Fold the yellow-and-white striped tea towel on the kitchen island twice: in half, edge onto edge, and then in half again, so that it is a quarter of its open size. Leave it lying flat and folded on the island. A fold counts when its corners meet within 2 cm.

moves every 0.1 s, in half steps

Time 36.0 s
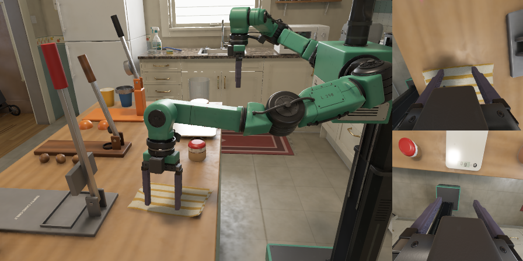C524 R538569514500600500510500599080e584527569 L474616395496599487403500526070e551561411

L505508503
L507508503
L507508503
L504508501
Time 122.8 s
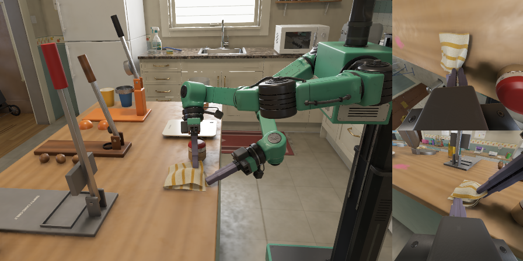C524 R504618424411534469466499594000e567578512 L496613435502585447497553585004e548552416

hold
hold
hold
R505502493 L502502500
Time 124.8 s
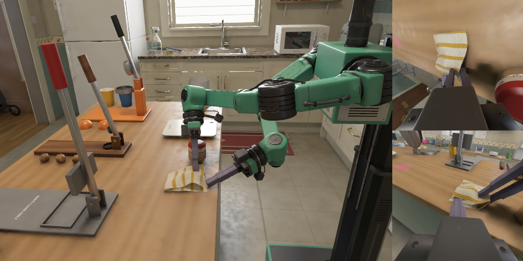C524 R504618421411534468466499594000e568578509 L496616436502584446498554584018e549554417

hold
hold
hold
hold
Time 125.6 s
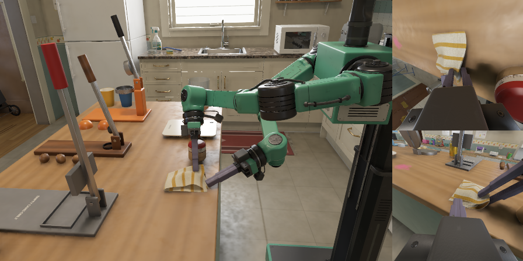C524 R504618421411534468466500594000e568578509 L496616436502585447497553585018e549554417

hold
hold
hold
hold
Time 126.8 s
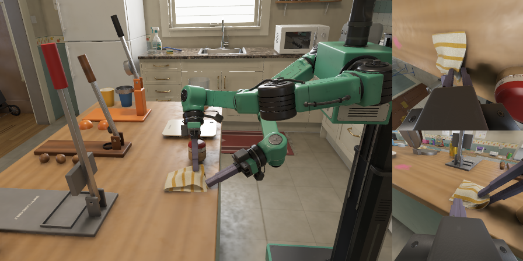C524 R504618421411534468466500594000e568578509 L496616436502585447497553585018e549554417

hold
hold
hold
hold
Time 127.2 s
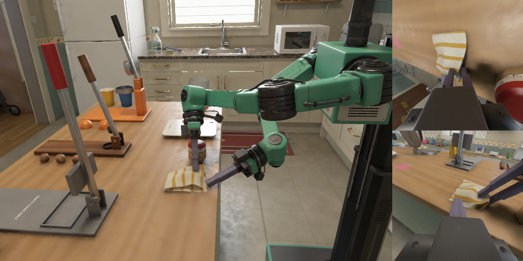C524 R504618421411534468466500594000e568578509 L496616436502585447497553585018e549554417

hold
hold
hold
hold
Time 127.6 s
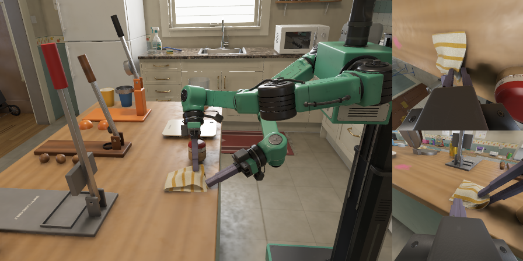C524 R504618421411534468466500594000e568578509 L496616436502585447497553585018e549554417

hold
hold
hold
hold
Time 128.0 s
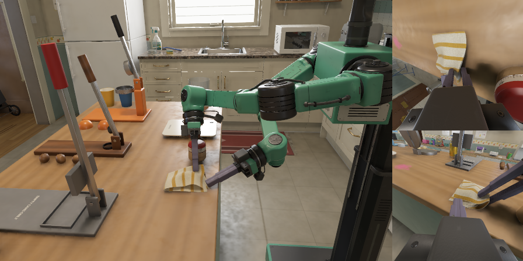C524 R504618421411534468466500594000e568578509 L496616436502585447497553585018e549554417

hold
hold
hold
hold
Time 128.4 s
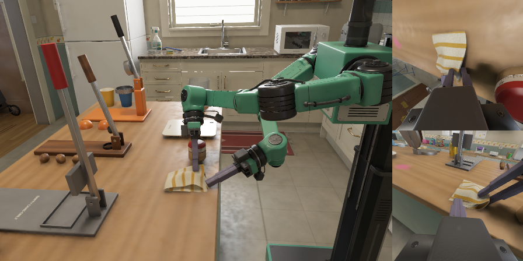C524 R504618421411534468466500594000e568578509 L496616436502585447497553585018e549554417

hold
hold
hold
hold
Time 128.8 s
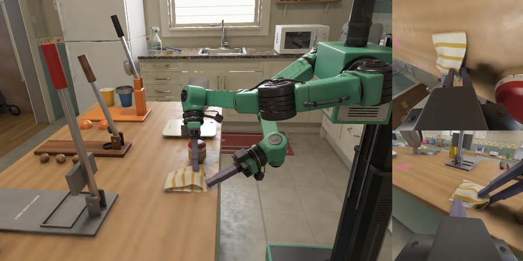C524 R504618421411534468466500594000e568578509 L496616436502585447497553585018e549554417

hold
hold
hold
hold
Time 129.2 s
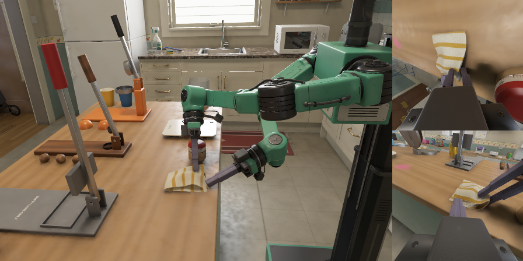C524 R504618421411534468466500594000e568578509 L496616436502585447497553585018e549554417

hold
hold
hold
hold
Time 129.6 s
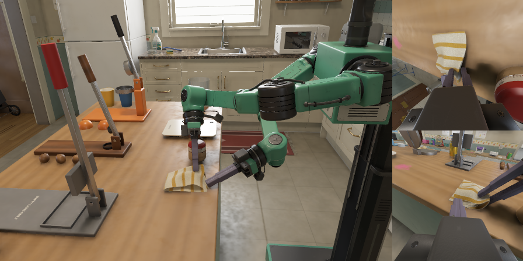C524 R504618421411534468466500594000e568578509 L496616436502585447497553585018e549554417

L501498504504500501500
L500500516516500501500
L500500526527500502500
L502498528531500501500
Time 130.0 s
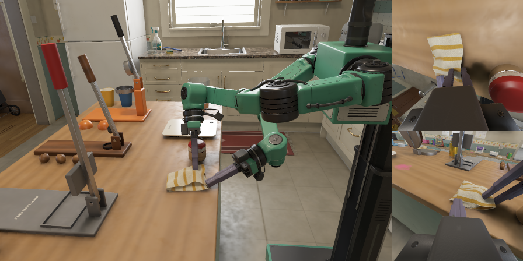C524 R504618421411534468466500594000e568578509 L495616440501591459497541591018e549554414

L502494528530500499503
L500488526526500500500
L501476520518500501510
L502454512506500501500
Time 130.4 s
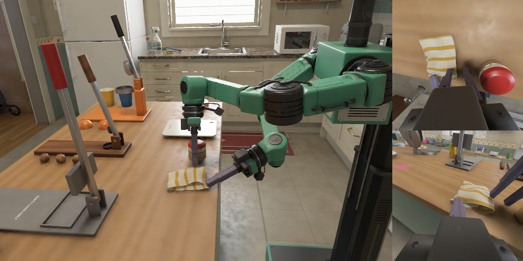C524 R504618421411534468466499594000e568578509 L495612444500597475497525597028e550553409

L503440504494500499506
L502440500484500499500e492468530
Re500500498 L502446498476500500506e492460542
L501454496471500498500e494462550
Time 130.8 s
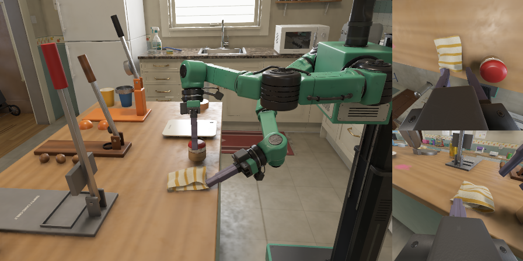C524 R504618421411534468466500594000e568578509 L495600444501592462497538592040e549546414

L501464496473500498500e497472547
L502482498e498484529
L502496500496500501500e500494510
Le499504504
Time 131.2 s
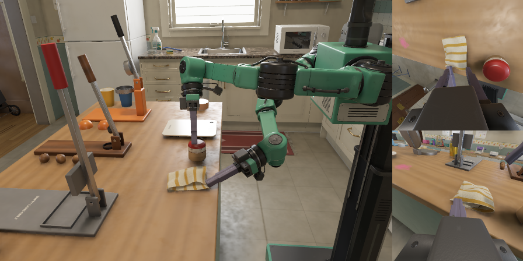C524 R504618421412534468466500594000e568578509 L495597444501588453497547588040e548542419

hold
hold
R504498501
R508494501
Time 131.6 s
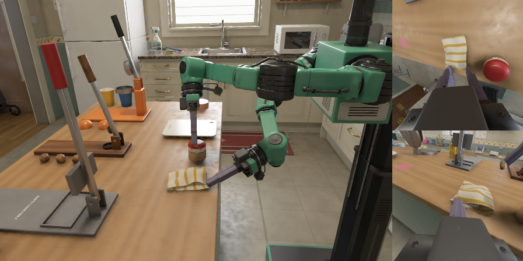C524 R504618421412534468466500594000e568577509 L495597444501589453497547588040e548542419

R513490504 L504498499
R519488507498500500510
R528484512498500500507
R533482517500500500520
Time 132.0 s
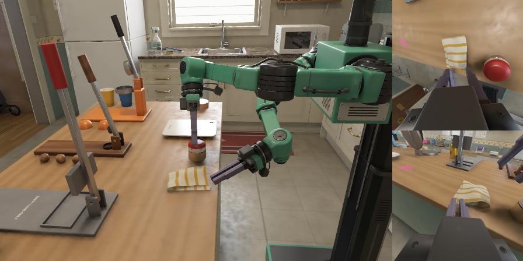C524 R509615422412535468466500594010e568578512 L495597443501589454497546589040e548542419

R536474521
R538468522500500502521 L502498502
R534468521
R525474518
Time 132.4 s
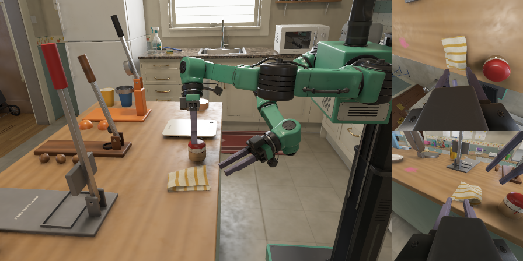C524 R516609427412534467465500594030e567577518 L495597444501589454497547588040e548542419

R514484510
R507494503
hold
hold
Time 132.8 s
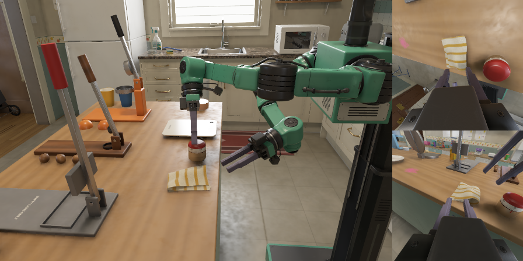C524 R517608428412534468466500594030e567577519 L495597444501589454497546588040e548542419

L506512489516498501488e504492463
Re496494499 L513524478531498501477e515490425
L515526469537498502500e519498412
R502498498 L513526470539496502491e523514415
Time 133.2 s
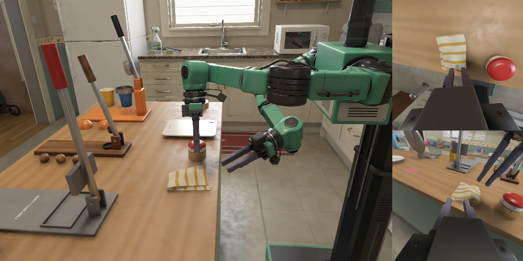C524 R517608428412534468466500594030e566577519 L497602439500597474495526596007e551541405

L512528472539496502500e528522421
L512530476535498501494e534516430
L512530484527498502500e527520449
L509530495518498501500e519520469
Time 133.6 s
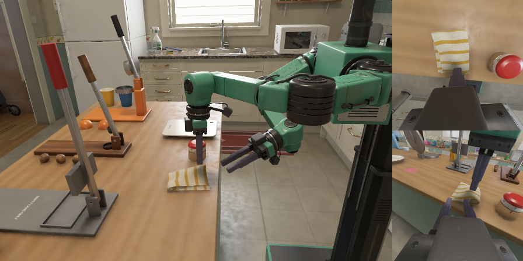C524 R517608428412534468466500594030e566577519 L499609434500600497493502600000e557545390

L507530503510500500500e508512487
L505528507
L504522510
L504518512
